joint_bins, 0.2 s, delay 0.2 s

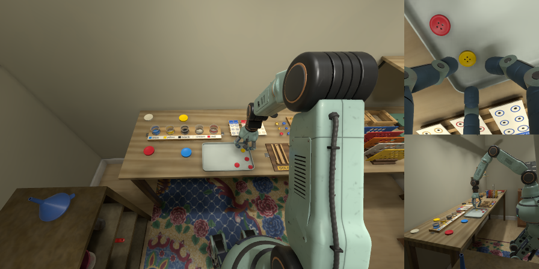R joints 9 36 104 3 32 -42, 472 -78 56, 0 0 -100, 86 51 1, 34, tips 0 -25 147, 22 13 147, -22 13 147. Torso joints 271. Base. Camera 47 201 734, 61 -7 -79, -12 -99 0

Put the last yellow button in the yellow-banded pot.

128 129 128 128 127 128 62 128 128 128 128 128 128 128 128 128 128 128 128 128
